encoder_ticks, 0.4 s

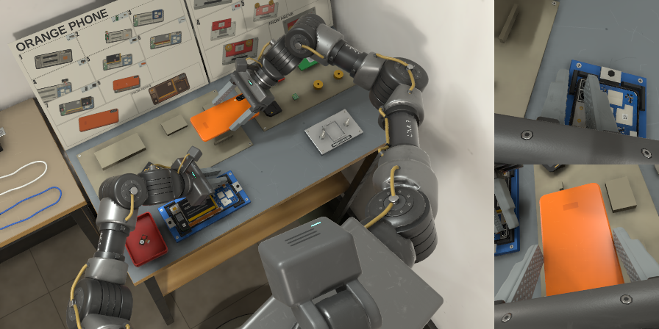R joints 55 57 -55 80 -66 24 -147, 559 -335 85, 17 74 -65, 97 -23 0, 76. L joints 51 -8 -57 64 -65 -13 -148, 464 -219 29, -15 -76 -63, -98 20 0, 18. Torso joints 784. Base. Camera 74 153 1217, 28 -34 -90, -70 -71 5
2675,2694,1425,2960,1296,2322,370,76,2626,1958,1399,2771,1314,1902,363,18,784,0,0,2048

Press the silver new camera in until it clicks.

2677,2692,1424,2956,1295,2323,368,66,2624,1957,1394,2760,1319,1904,355,18,784,0,0,2048
